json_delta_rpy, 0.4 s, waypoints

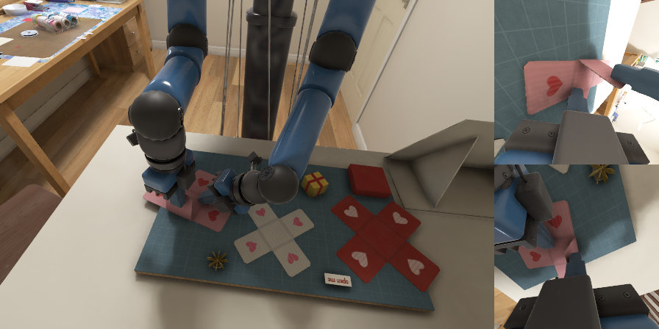R 557 -149 82, 0 0 -100, 96 -29 0, 0. L 507 -102 34, -22 -71 -66, -20 -63 75, 0. Base. Camera 849 10 537, -68 -3 -73, -12 99 6

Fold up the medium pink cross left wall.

{"right": {"position": {"x": -19.4, "y": 5.5, "z": -16.2}, "rotation": {"roll": 0.1, "pitch": 0.3, "yaw": 0.0}}, "left": {"position": {"x": 0.3, "y": 3.1, "z": -3.2}, "rotation": {"roll": 0.5, "pitch": 0.0, "yaw": 0.1}}, "base": {"forward": 0.2, "left": -0.1, "turn_left": 0.0}}
